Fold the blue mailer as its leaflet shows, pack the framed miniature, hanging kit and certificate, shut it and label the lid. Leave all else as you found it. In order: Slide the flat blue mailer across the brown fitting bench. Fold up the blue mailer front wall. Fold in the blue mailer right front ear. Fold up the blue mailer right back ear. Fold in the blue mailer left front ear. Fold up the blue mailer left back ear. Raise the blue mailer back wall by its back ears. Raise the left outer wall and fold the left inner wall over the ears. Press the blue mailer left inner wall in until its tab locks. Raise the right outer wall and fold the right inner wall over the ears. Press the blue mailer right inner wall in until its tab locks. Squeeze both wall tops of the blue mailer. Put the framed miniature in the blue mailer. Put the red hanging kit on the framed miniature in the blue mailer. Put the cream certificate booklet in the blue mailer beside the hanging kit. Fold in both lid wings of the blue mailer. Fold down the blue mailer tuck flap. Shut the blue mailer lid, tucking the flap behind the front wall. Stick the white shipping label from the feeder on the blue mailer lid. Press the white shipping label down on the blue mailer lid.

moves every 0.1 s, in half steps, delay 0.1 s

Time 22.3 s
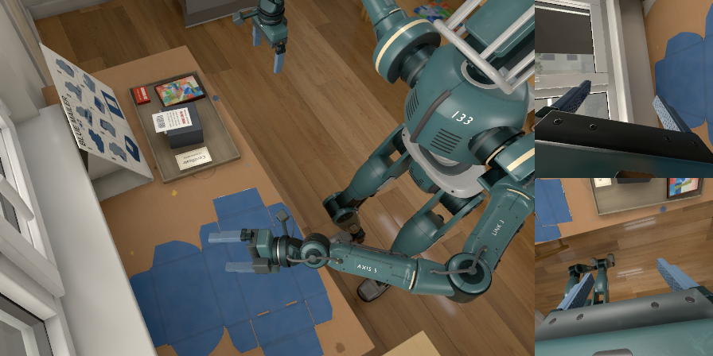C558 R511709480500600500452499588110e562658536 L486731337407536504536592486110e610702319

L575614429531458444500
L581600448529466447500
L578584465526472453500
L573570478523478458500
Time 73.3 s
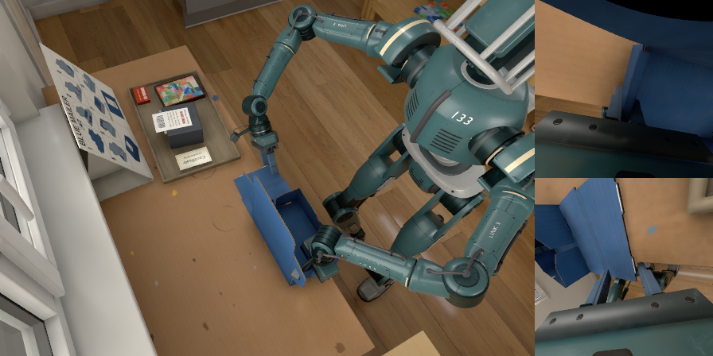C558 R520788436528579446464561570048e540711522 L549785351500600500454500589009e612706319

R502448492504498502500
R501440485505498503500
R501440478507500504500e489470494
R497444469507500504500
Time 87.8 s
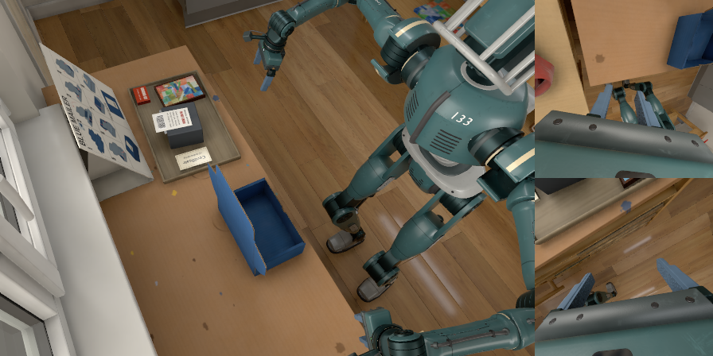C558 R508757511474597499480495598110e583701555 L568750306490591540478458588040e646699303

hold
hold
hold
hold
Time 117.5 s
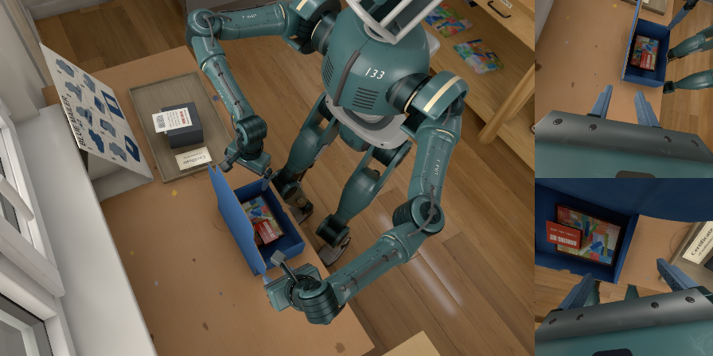C558 R497759414496600499412496547110e467684479 L518735331472581552588500548040e591698350

R425504615503432503500e477498635
R405504589502434505500e491498621
R386508567502434505500e500504605
R378518549502434505500e504512583
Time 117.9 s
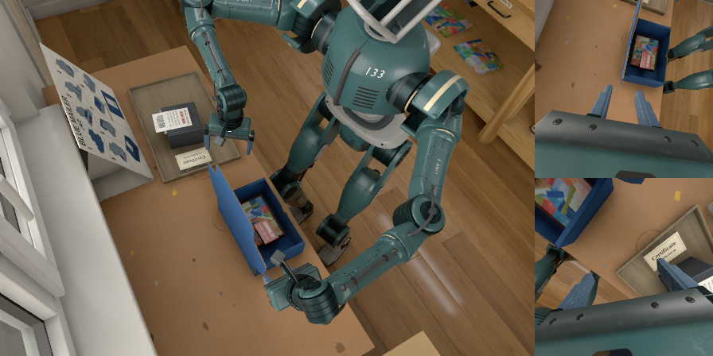C558 R482759437493600498400493501110e462684506 L518735332472581552588500548040e591697350

R386532539502438505500
R420572522501460503500
R454602508
R483578500
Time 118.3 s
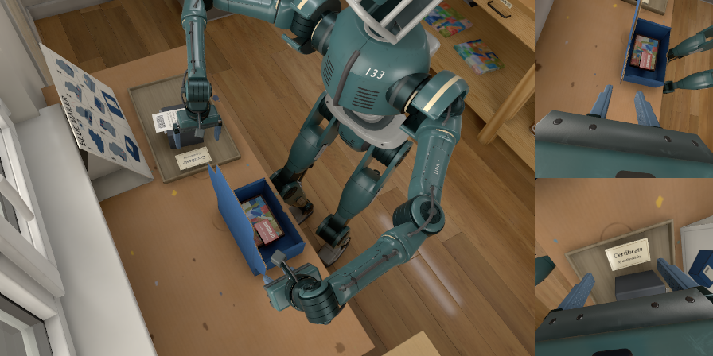C558 R459767445492600496408491462110e462688519 L518735332472581551588500548040e591698350

R496532499
R501504498499500502500
hold
R501502498
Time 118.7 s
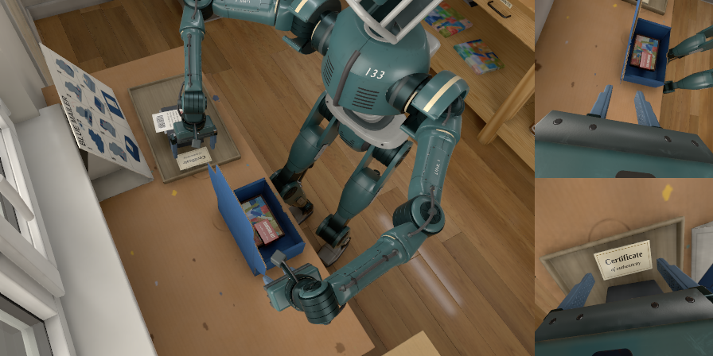C558 R457777445492600496408491461110e462692516 L518735331472581551588500548040e591698350

R501514496
R500528494
R500532494e496508483
R498526495e498504482
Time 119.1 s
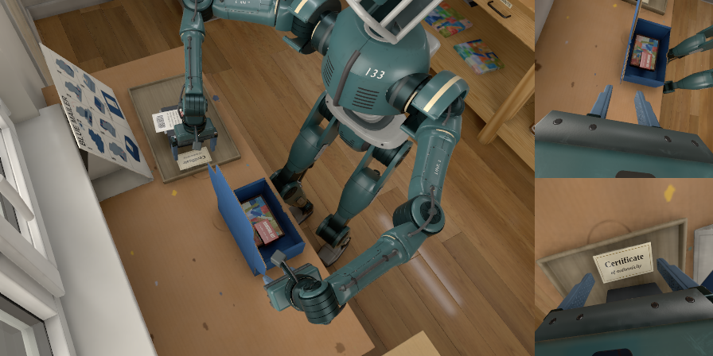C558 R457780445492600496409491461110e462694515 L518735332472581551588500548040e591698350

R493514495
R491506494
R493506497504500491500
R496510499509500482500
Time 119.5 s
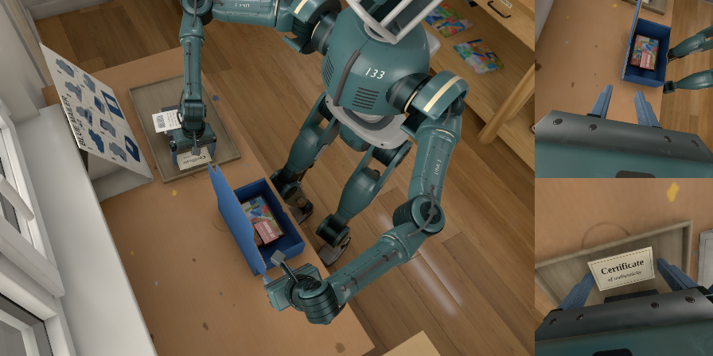C558 R456784444491600496409491461110e461694512 L518735331472581551588500548040e591698350

R498508499
R501502498502500494500
hold
R500500500500500500492
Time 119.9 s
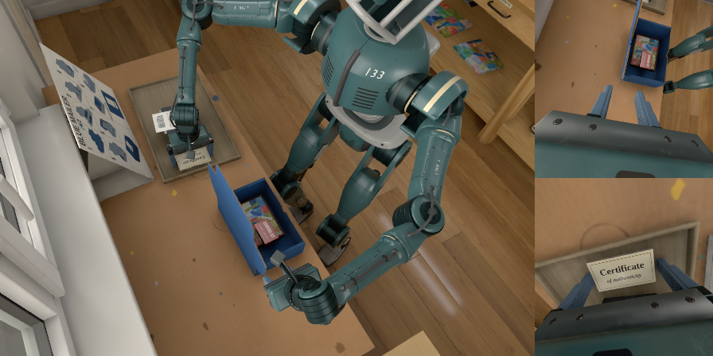C558 R455785443500600500408500460110e461696510 L518736331472581552588500548040e591698350

hold
hold
hold
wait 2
R500446500
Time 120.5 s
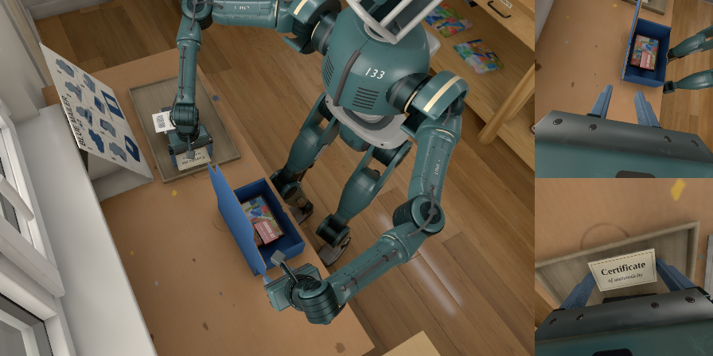C558 R455785443500600500408500460105e461696510 L518735332472581552588500548040e591698350

R504394500
R527374498500498500500e504444527
R555394498500494500500
R588436494500490500500
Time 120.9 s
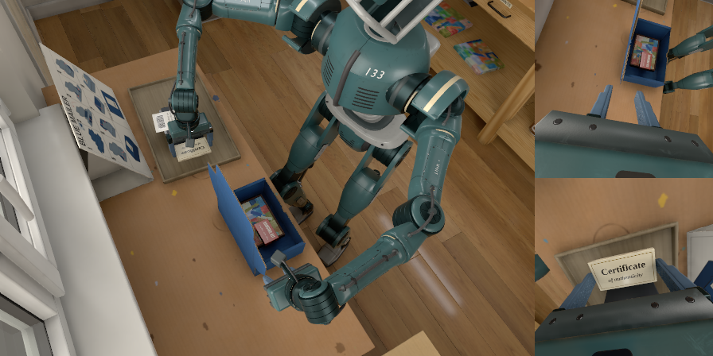C558 R457768443500600500408500460105e462689514 L518735332472581552588500548040e591698350

R615476487500490500500
R621500466501490498500
R611508441501492498500e500492406
R587512410
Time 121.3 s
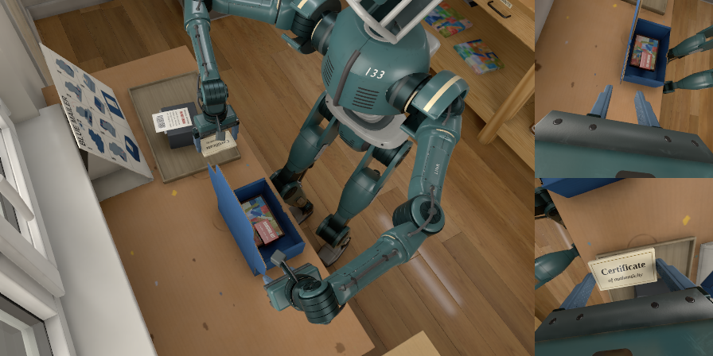C558 R476760441499600500411499455105e462685510 L518735332472581552588500548040e591698350

R565514390500498500500
R549514386
R528510427
R510504474
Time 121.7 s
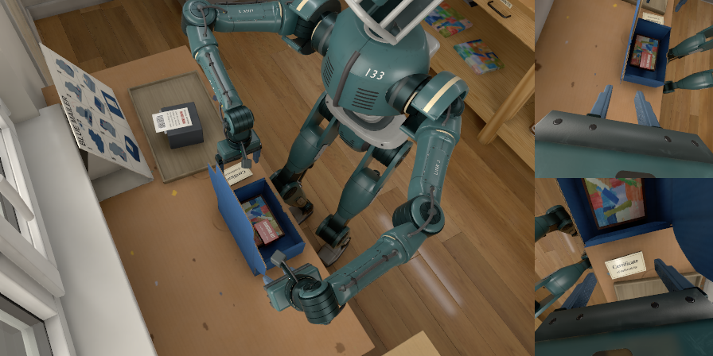C558 R493763422499600500412500452102e465686484 L518735331472581551588500548040e591698350

hold
hold
hold
R494500509500528500472
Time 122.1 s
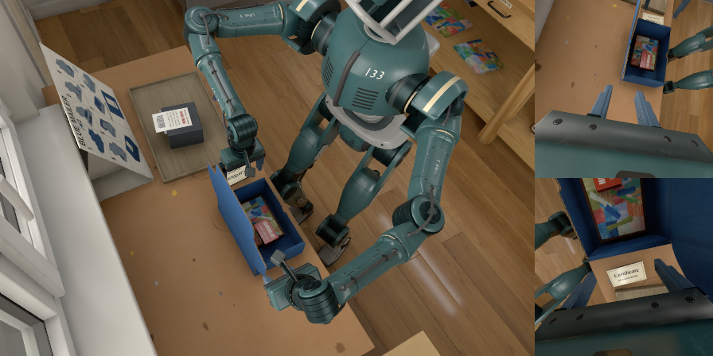C558 R495763415500600500412500452102e466686481 L518735332472581551588500548040e591698350

R491502518500556500500
R487502523500568500500
R488502521500568500500
R488502521500568500500e494494521
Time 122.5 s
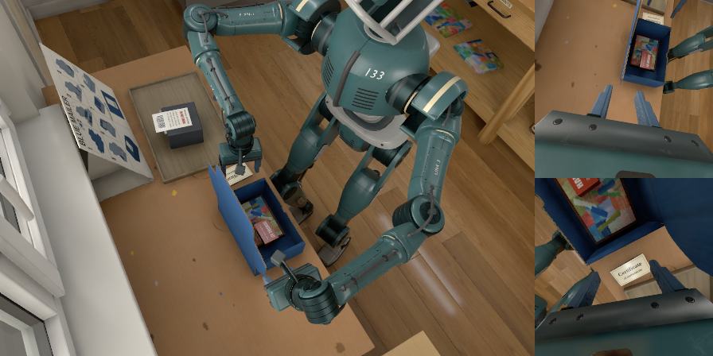C558 R494764418500600500403500476087e465687484 L518735332472581552588500548040e591698350

R489502522503570499500e497492518
R489502523501570498500e496496522
R489504522500568500500e495498524
R488502519500568500500
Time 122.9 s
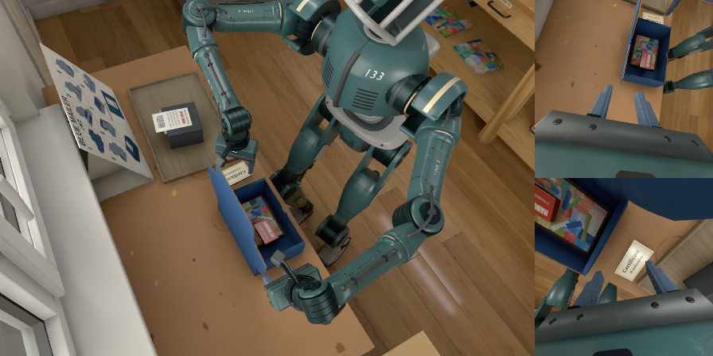C558 R491764423500600500405500531074e464686489 L518736331472581552588500548040e591698350

R491508518502568501500
R492508516500570500500
R492518516500564500500
R492556514501542498500
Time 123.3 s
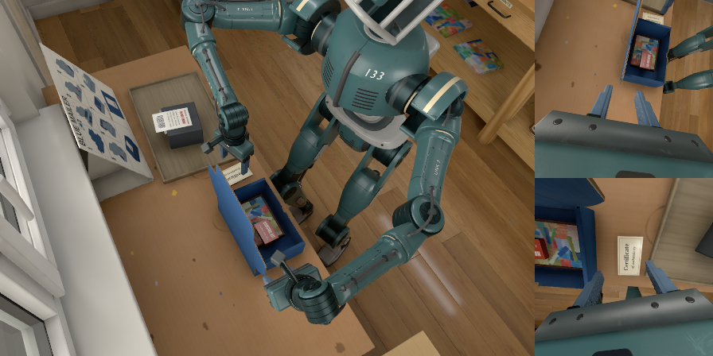C558 R489765426500600500427500568074e463686493 L518736331472581552588500548040e591698350

R494592510e498544493
R495574507500502500500e501528487
Re499510497
R500500500
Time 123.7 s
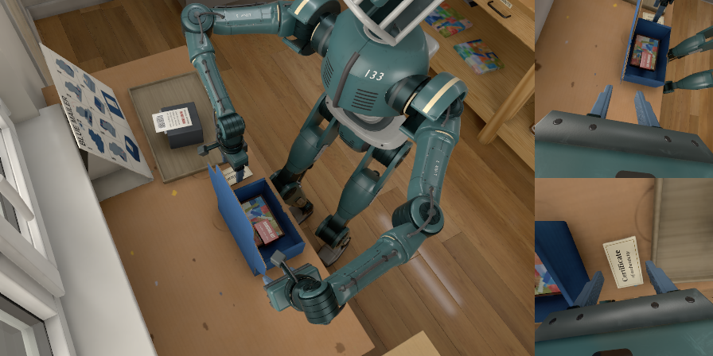C558 R488779429500600500446500584074e462693492 L518736331472581552588500548040e591698350

hold
R500504500
R501518503
R503534503
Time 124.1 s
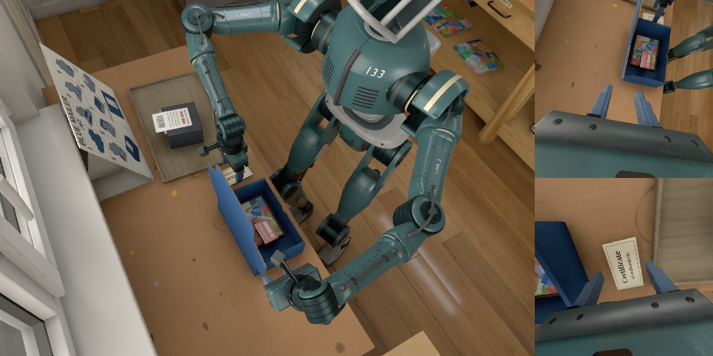C558 R488780429500600500446500584074e462693493 L518736331472581552588500548040e591697350

R501538503
R500530500
hold
R500504500
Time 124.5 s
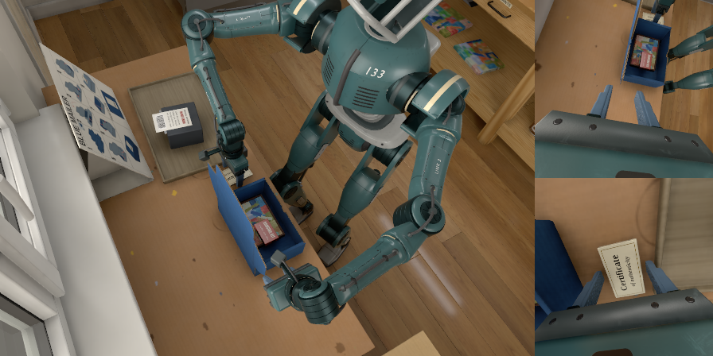C558 R488786430500600500446500584074e463697492 L518735331472581552588500548040e591697350

hold
R500500500500500500482
R500500500
hold
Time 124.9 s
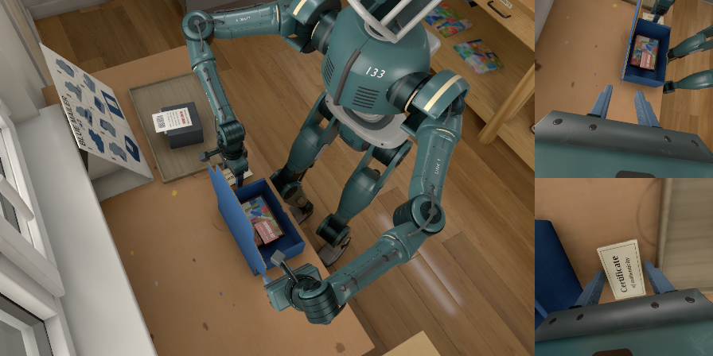C558 R488787430500600500446500584070e463698491 L518735331472581551588500548040e591697350

hold
hold
hold
R499450502
R500400500e496444520 Le500498500
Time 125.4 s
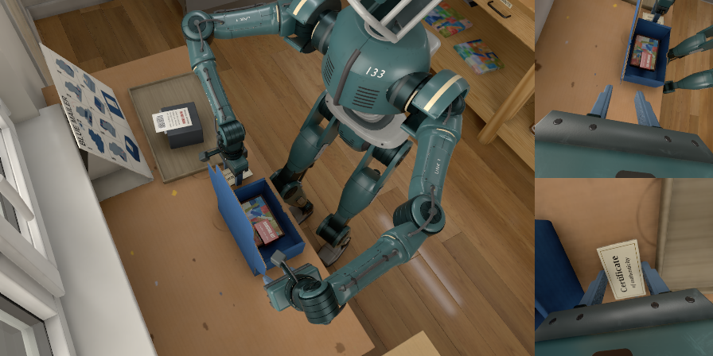C558 R488786430500600500446500584060e463698491 L518735331472581552588500548040e591697350

R501376498e498430521
R507386492
R527430459502508501500
R545478423502514501500
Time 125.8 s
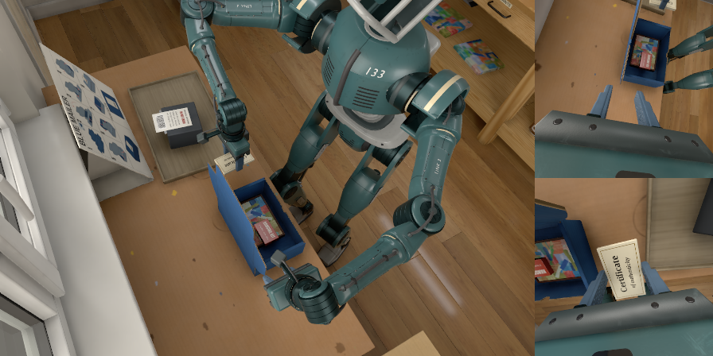C558 R489762428500600499446500584060e462686495 L518735332472581552588500548040e591697350

R546514398501512498500
R536522387e536522392
R535520385e545522395
R538516392e555516399
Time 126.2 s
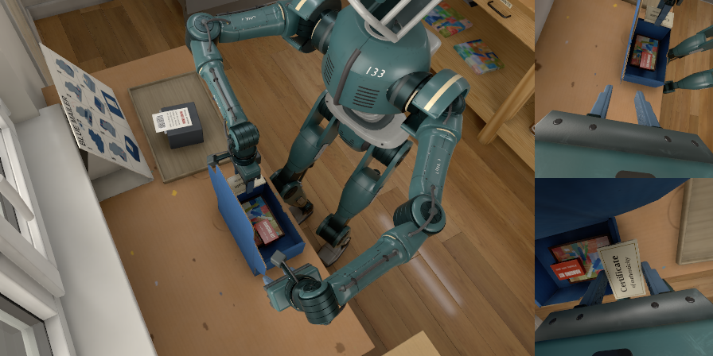C558 R497764407501600501452500588060e468687476 L518735331472581551588500548040e591697350

R527512431e537514437
R508502473
hold
hold
